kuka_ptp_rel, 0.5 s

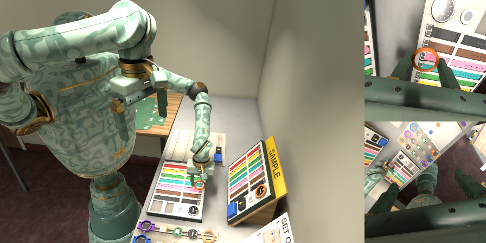R joints 142 22 -117 73 -89 122 -173, 464 -158 583, 3 0 -100, -10 -99 0, 110. L joints 73 29 -99 87 97 -84 20, 454 146 91, 0 1 -100, -91 -41 0, 51. Torso joints 472. Base. Camera 790 -491 885, -46 70 -55, 83 55 -1

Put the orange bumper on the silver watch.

R: PTP_REL {A1 0.00, A2 -0.11, A3 0.02, A4 -0.06, A5 0.01, A6 0.03, A7 0.03}
L: PTP_REL {A1 -3.98, A2 -16.12, A3 1.03, A4 -18.73, A5 -1.01, A6 1.62, A7 -2.68}
L: GRIP(40.8)
